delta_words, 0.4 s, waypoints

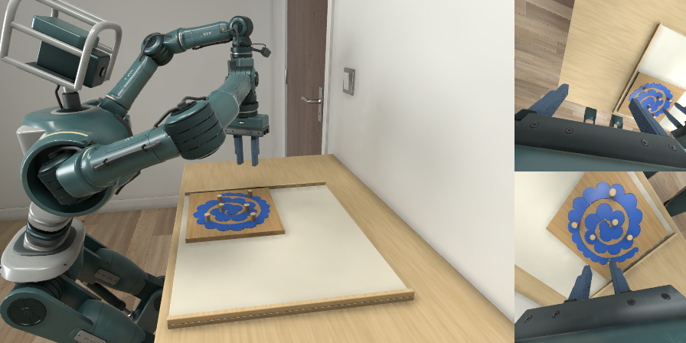R -33 309 886, 2 100 0, -91 1 41, 32. L -48 186 1162, 0 100 0, 25 0 -97, 110. Base. Camera 460, -1 36 93, 100 3 0

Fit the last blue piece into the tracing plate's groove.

R left 2 up 19 near 29 tipaway 0 L right 0
